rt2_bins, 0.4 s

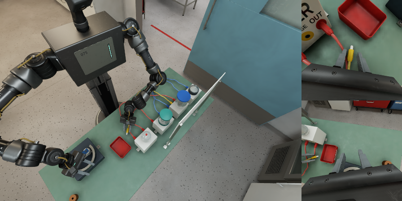R 542 -365 226, 49 31 -81, 53 -85 0, 40. L 428 -60 28, 33 -41 -85, -79 -62 0, 33. Base. Camera 767 -183 1077, -35 36 -87, 64 77 6

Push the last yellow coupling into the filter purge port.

0 128 128 128 128 128 128 163 128 128 125 129 128 128 180 128 128 128
